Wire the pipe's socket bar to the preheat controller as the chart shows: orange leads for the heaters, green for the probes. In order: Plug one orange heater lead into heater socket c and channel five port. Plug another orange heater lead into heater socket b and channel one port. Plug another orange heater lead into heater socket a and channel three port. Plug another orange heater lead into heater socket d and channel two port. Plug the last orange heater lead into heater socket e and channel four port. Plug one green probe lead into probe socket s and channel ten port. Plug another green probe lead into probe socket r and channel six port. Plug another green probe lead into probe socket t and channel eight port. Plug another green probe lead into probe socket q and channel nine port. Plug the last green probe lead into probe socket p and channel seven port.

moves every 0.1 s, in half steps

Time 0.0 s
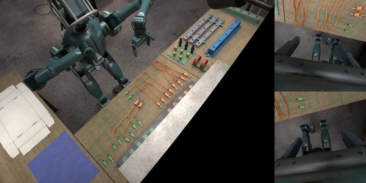C560 R422713406499600501431500427110e358670369 L491712448500600500431501427110e502670520

hold
R500496500 L500496500
R500484500e500484500 L500482500e500482500
R500466500e500466500 L500466500e500466500
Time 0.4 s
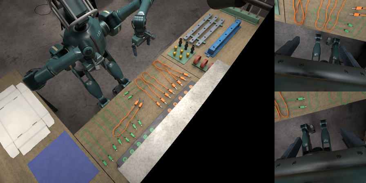C560 R422711406499600501431500428110e358669369 L491709448500600500431501427110e502669520

R500452500e500454500 L500452500e500454500
R500444500e500450502 L500444500e498452498
R500448500e500454502 L500448500e498454500
R500458500e500458500 L500458500e500458500
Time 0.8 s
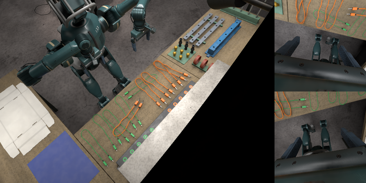C560 R422700406499600500431500427110e358660370 L491699448500600500431501427110e501659520

R500460500e500458500 L500460500e500458500
R500458500e500458500 L500458500e500458500
R500460500e500460500 L500460500e500460500
R500466500e500462498 L500468500e502462500
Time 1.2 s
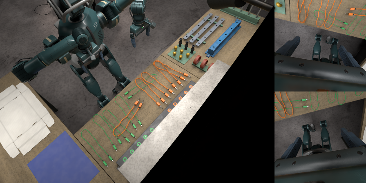C560 R422693406499600501431500428110e358651370 L491691448500600500431501427110e501650520

R500482500e500472496 L500482500e504472502
hold
hold
hold
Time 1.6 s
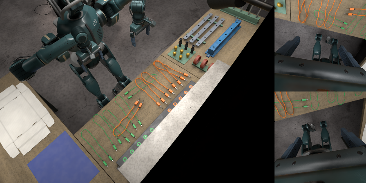C560 R422691406499600501431500427110e358647369 L491689448500600500431501427110e502647520

hold
hold
B501502500
B503505500
B506511500
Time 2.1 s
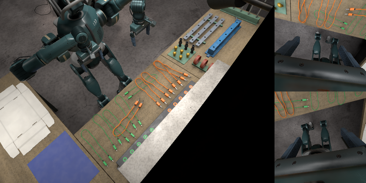C560 R423690406499600501431500427110e359647369 L491689448501600500431501427110e503647521

B509517500
B513523500
B515527500
B517530500
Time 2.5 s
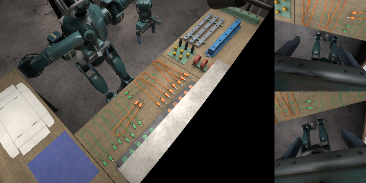C560 R432690409499600501431500427110e368647372 L501689451501600500431501427110e512647524

B519534500
B520536500
B521538500
B521538501
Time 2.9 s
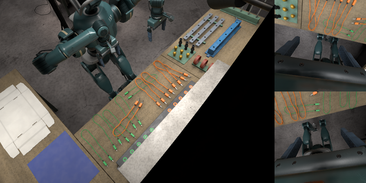C560 R448690414499600501431500427110e384647377 L517689456500600500431501427110e528647529

B521538501
B520536500
B520535500
B517531500
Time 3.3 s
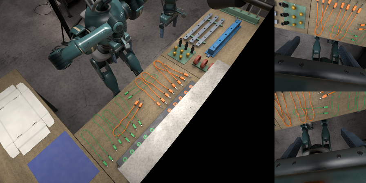C560 R465690420499600500431500427110e401647382 L534689461500600500431501427110e545647534

B515527500
B513523500
B510518500
B507512500
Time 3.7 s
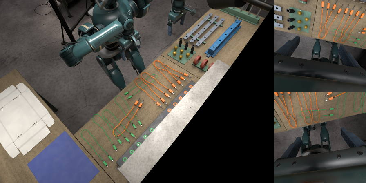C560 R476690423499600501431500427110e412647386 L545689465500600500431500427110e556647537

B504506500
hold
hold
hold
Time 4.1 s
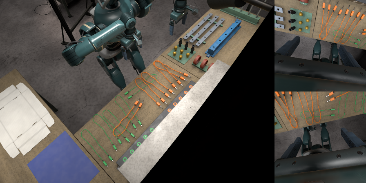C560 R478690423499600501431500427110e414647386 L546689465500600500431501427110e558647538

hold
hold
hold
R504514494498500498460 L496516492498500498460
R512532486496500496460 L493536480496500496460
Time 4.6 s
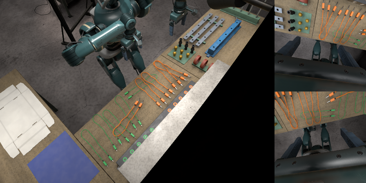C560 R478691423500600500431500427109e414648386 L546690464501600500431500427106e558647537

R521558475492500492460 L487564464492500492460
R529578465488500490460 L484584449488498490460
R533596457486500486460e505534482 L480602439486498488460e503516456
R538604453486500486460e505538482 L478610435486498486460
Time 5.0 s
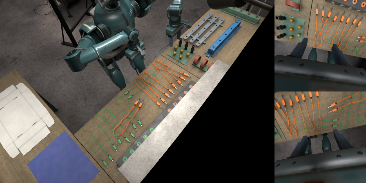C560 R485709415508599492431500427067e415654383 L543709453510599492432501426064e559650531

R538606453487500484460e511542484 L476612435486500486460
R540608453485500483465e513546482 L476614435484500485468
R540608453485500483500e517546485 L478612435484500485500
R540608453485500483500 L478612433484498485500
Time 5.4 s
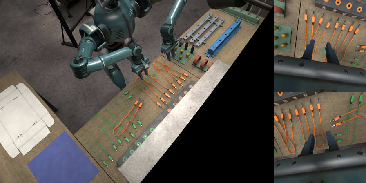C560 R493732406519596482431500427030e417663380 L538732440520596483432501426028e559655515

R540608453485500483500 L478612433484498485500
R540608453485500483500 L478612433484498485500
R538604453484500485500 L478610435484500485500
R535600455484500485500 L478608437484500485500
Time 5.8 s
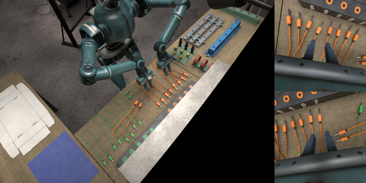C560 R501754397529591472431500427028e423675377 L534755426530591473433501426028e555667497

R533588461486500486500 L480596443486498488500
R527570467490500488500 L486578454488498490500
R519548477492500492500e518528503 L491554466492500492500
R512532486 L493536478494500494500
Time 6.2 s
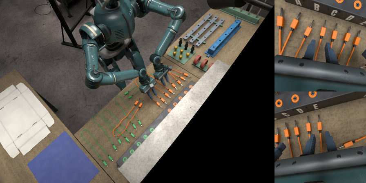C560 R506767391535587466431500427028e427684377 L531770417537587467433500426028e549679485

R506516492498500498500 L496518490
L500504496
hold
hold
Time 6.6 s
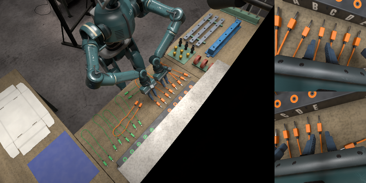C560 R506769390536587466431500427028e428685377 L531772417538586467433500426028e547681484

L512508488
L525518479500502500500
L533530471500504500500
L535536469500504500500
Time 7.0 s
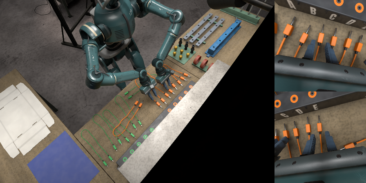C560 R506769390536587466431500427028e428685377 L536776412537587466432500427028e547684483

L527538475
L519536485500502498500
L508528492
L504518496500500500472
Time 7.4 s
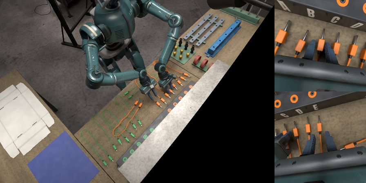C560 R506769390536587466431500427028e428685377 L539783409537586466431501428028e546690482

L500508498
L500506500
hold
R502502502 L498502498
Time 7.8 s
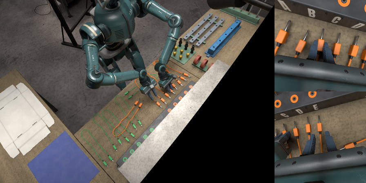C560 R506769390536587466431500427028e428685377 L539783409538586466431501427015e546691482

R512502510 L500488498498502502500
R523506523500502500500 L502468502496508508500
R543510545 L512448510487524524500
R556512562500502500500 L517444521481540537500
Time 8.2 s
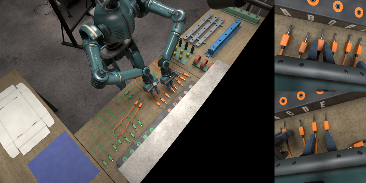C560 R512770397536587466431500428028e434687379 L540776411524588458424490436015e551686487

R558514564500502500500 L519454523475546541500
R552512554 L515470521473544537500
R539510541 L512482514477534527500e536514571
R525504527 L510490508483522517500
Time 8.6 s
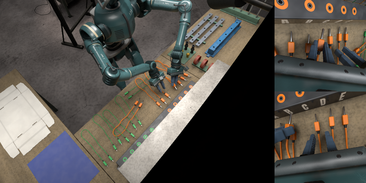C560 R522772407535587465430500429028e448691385 L543770415489581442416462462015e562684506

R512502514500502500500 L504496504492512510500
R504502504 L502500502496504502500
hold
hold
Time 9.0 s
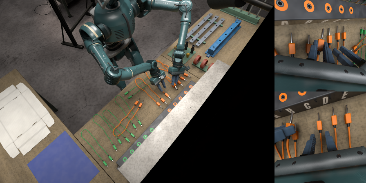C560 R523773409535587465429500429028e450692386 L544770415486579440415459466015e564686510

R510508488500504498500
R521518479500508498500
R527530471500510498500
R527538471500510500500
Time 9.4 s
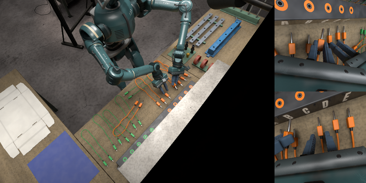C560 R527777404534587463425501433028e452694387 L544770415486579440415459466015e564686510

R519540477500508500500
R510536486
R506526492
R504516496500500498472
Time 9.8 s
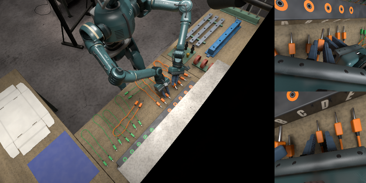C560 R529784402533587462424500435028e454699390 L543770415486579440415459466015e564686510

R502508500
hold
hold
R504506502 L502500500500500502500
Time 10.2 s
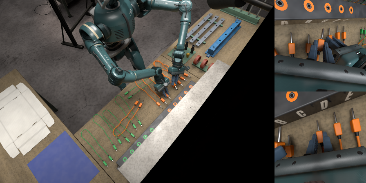C560 R529784401533586461423500436015e454699390 L543770415486579440415459466015e564686510

R502494502502500500500 L500494498504494512500
R500478502 L502488496507488522500
R494452498 L502480492511478536500
R484430493502498498500 L504472488514466550500
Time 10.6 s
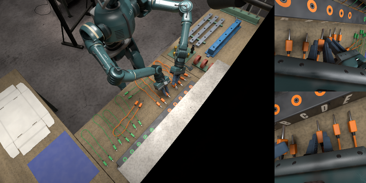C560 R528777401533587462424501436015e453696388 L544767414477578442430446454015e564689512

R478414487506498494500 L505470484518456559500
R475404479506496494500 L507470480520452563500
R473398471506496494500 L507470476522446563500
R473402467506494494500 L507472474522444561500
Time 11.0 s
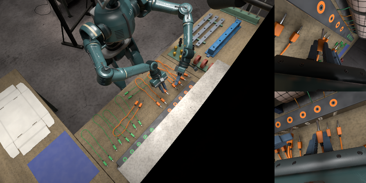C560 R523757396538587467426507434015e442685382 L545761410464573442479434428015e564694512

R475406463504494494500e435444482 L507476472520444557500
R477404457502494496500 L509478468520442557500
R484404453500494500500 L509480466518440557500
R490408448498496502500 L509484464518438557500e495494484
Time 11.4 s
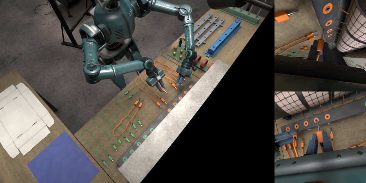C560 R519737387541586470429510430015e429674379 L547757403462566435537447424015e563695509

R502414438496496506500 L511488462516438555500e495492484
R516422430492496508500 L511490458512436554500e493492480
R534440429492496508500 L511496458510438554500e492506486
R546458433492498508500 L513500460506442552500e492512486
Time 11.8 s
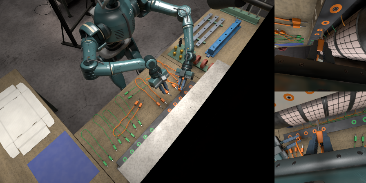C560 R524723373538587467431503428015e428667380 L549755395469558425582477448015e562694506

R548480444 L511510464503450546500e491518484
R545490457496498502500 L513512468499460536500e490520486
R535500469 L509516476499474524500e490526492
R525504481 L506518486500484514500
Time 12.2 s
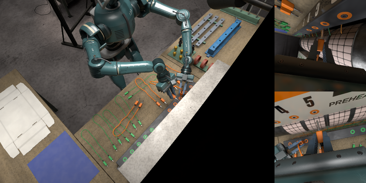C560 R532721365536587466431500427015e437668382 L551758389476551417596498471015e560699503

R512500490 L504508492
hold
hold
hold
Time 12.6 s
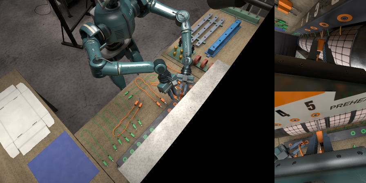C560 R533721364536587466431500427015e438668383 L552759388477551417596499473015e559700502

hold
hold
R508500494498500498500 L498506500
R516500489496500496500 L498512498
R516500487 L498516498
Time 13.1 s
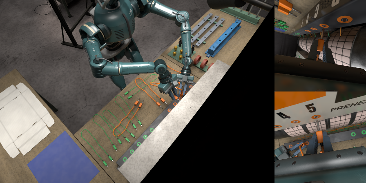C560 R535721363538586464431500427015e439669383 L551760388477551417596499473015e559701502

R512500488 L500516500
R514498486 L500520502
R519500485 L500524500
R523502479 L500532500
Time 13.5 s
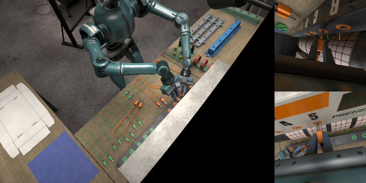C560 R538721360538585464431500428015e442670384 L551764388477551417596498473015e558705502

R527500475498500498500 L500538500
R535500465496500496500 L500552500506500500500
R539500461494500494500 L500560500
R537500461 L500566500510500500500
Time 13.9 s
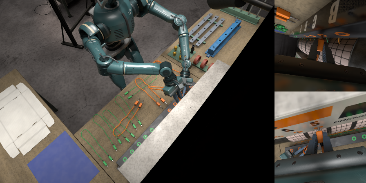C560 R540721358536586465430499428015e447671386 L551766388478550416596498473015e556709501

R535502463 L498576500
L498574500512502498500
hold
hold
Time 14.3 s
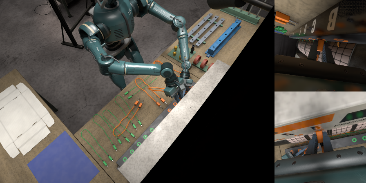C560 R542721357536586464431499428015e449672387 L551769388478550416596498473015e555711500

R525500477 L500552500
R512502486496498494500 L500528500506502500500
R502502498498498494500 L500504500504502500500
R500502500 L500498500
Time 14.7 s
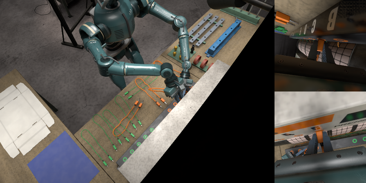C560 R542721357538585464431500428015e447671386 L551769388477550417596499473015e556710501

R500502500 L500498500502500500500
R500502500498500498500
hold
hold
R504500498 L500504500
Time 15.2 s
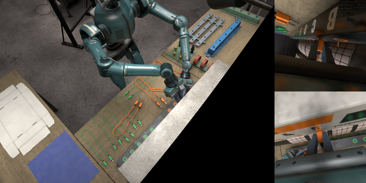C560 R542721357538585464431500428015e446671385 L551769388477551417596499472015e556709501

R506500494496500498512 L500508500502500500512
L500510500
hold
R502502498
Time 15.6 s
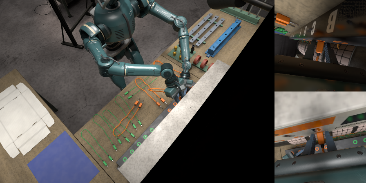C560 R543721356538585463431500428027e447671386 L551770388477552418596499472027e556710501

R500500498500500498500
hold
hold
hold
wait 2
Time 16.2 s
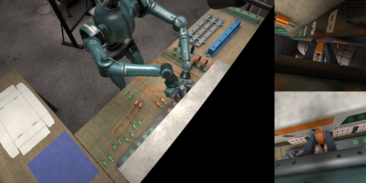C560 R543721356539584463431500427027e446671386 L551770388477552418596499472027e556710501

Le498514506
Le496522510
Le496524512
Le494526512
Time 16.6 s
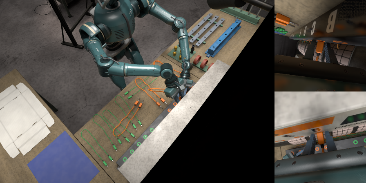C560 R543721356539584463431500428027e446671385 L551770388477552418596499472027e555713502

L500500500e492532512
Le490532512
Le490530510
hold
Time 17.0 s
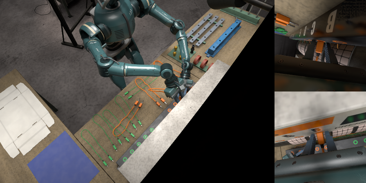C560 R543721356539584463431500428027e446671385 L551770388477552418596500472027e553719504

hold
L500500500
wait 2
R490488512 L502488510500500498500
R475476525502500502500 L503476524502500494500
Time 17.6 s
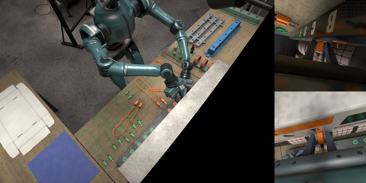C560 R542721357539584463431500428027e445671385 L551769389477552418596499472027e554719505

R456464549506500502500 L503466546507502484500e543444539
R444458568512502502500 L496464566513506472500
R429462586516502503500 L489464588523514457500
R423472596522500505500 L485466600530520445500
